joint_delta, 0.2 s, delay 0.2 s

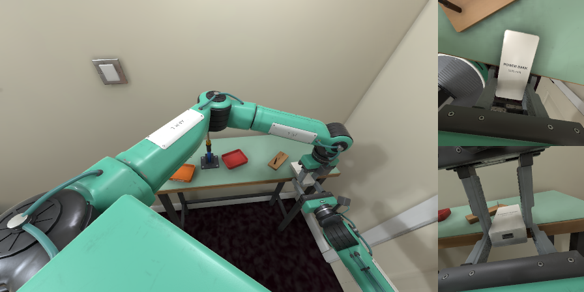R joints 16 35 -43 108 -8 -10 44, 610 -78 -4, 78 63 -4, 63 -78 0, 66. L joints 88 4 -98 76 -90 82 -68, 603 -83 26, -1 0 -100, 63 -77 -1, 47. Torso joints 550. Head 30 44. Camera 126 40 544, 62 36 -70, 50 -87 0

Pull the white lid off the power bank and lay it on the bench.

R500501500501501500500472 L500500500500500500500491
